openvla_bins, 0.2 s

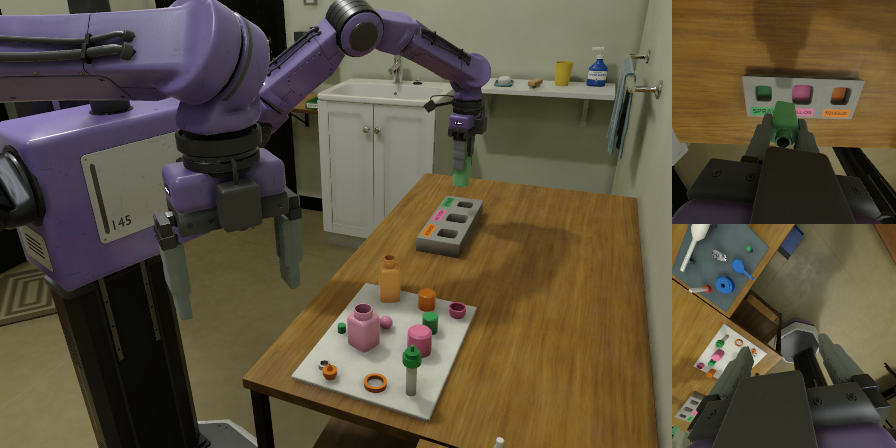R -92 58 506, 3 90 43, -89 22 -40, 94. L 306 -149 1299, 2 91 42, -55 36 -75, 34. Base. Camera 595, -3 -90 -43

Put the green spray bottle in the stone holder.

128 128 128 128 128 128 255 137 140 150 126 116 123 82 128 128 128
